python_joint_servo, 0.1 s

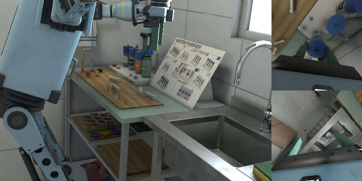R joints 9 110 27 126 -64 91 -112, 334 -371 353, -1 0 -100, 42 91 0, 110. L joints 94 57 -71 82 -100 94 156, 543 422 191, 2 1 -100, 73 68 2, 58. Torso joints 463. Base. Camera -36 -1508 543, 25 93 -28, 97 -24 6
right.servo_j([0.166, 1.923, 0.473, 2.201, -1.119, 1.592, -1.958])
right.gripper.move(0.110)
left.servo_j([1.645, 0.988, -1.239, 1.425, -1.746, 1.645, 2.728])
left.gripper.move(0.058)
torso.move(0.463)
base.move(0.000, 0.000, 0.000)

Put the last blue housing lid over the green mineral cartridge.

left.servo_j([1.613, 0.993, -1.255, 1.476, -1.806, 1.602, 2.836])
left.gripper.move(0.048)
